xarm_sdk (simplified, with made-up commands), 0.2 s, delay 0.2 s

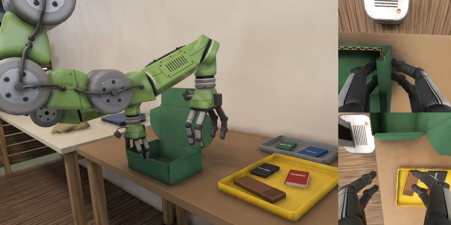R 484 -242 170, 0 -1 -100, 100 2 0, 78, tips 18 -47 147, 18 47 147, -18 48 146, -18 -47 147. L 465 120 20, 0 -3 -100, -3 100 -3, 3, tips 18 -3 143, 18 -21 144, -18 -21 144, -18 -3 143. Base. Camera -89 -747 406, 64 75 -20, 75 -66 -7
right.set_servo_cartesian([483.8, -241.7, 170.3, -179.9, 0.3, 91.3])
right.set_gripper_position(529)
right.move_thumb(18.5, -47.1, 146.5)
right.move_index(18.4, 47.4, 146.6)
right.move_middle(-18.4, 47.5, 146.1)
right.move_ring(-18.4, -46.8, 146.6)
left.set_servo_cartesian([464.9, 119.6, 19.6, -178.2, -0.1, -178.5])
left.set_gripper_position(18)
left.move_thumb(18.3, -2.7, 143.4)
left.move_index(18.4, -21.4, 143.7)
left.move_middle(-18.4, -21.4, 143.7)
left.move_ring(-18.4, -2.7, 143.1)
base.move(0.0, 0.0, 0.0)

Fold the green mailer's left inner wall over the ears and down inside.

right.set_servo_cartesian([484.4, -242.8, 169.7, -179.8, 0.3, 91.4])
right.set_gripper_position(527)
right.move_thumb(18.5, -47.3, 146.5)
right.move_index(18.4, 46.9, 146.8)
right.move_middle(-18.4, 47.7, 146.1)
right.move_ring(-18.4, -46.4, 146.7)
left.set_servo_cartesian([464.8, 119.1, 17.0, -178.4, -0.4, -178.5])
left.set_gripper_position(0)
left.move_thumb(18.3, -25.1, 128.0)
left.move_index(18.4, 9.3, 129.5)
left.move_middle(-18.4, 9.2, 129.5)
left.move_ring(-18.4, -33.6, 118.6)
base.move(0.8, -0.4, 0.0)
